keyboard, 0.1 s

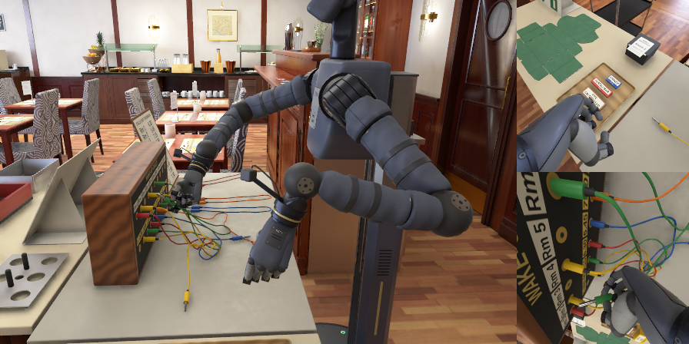R -264 452 1074, -44 11 -89, -1 99 12, 0, tips 8 39 105, 19 58 107, 6 45 63, -10 43 56, -22 42 51. L -10 446 715, -27 82 50, 31 -42 85, 11, tips 18 -29 107, 18 -66 107, 6 -43 74, -10 -41 66, -21 -39 60. Camera 635, 0 31 95, 100 -1 0

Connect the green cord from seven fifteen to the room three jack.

-
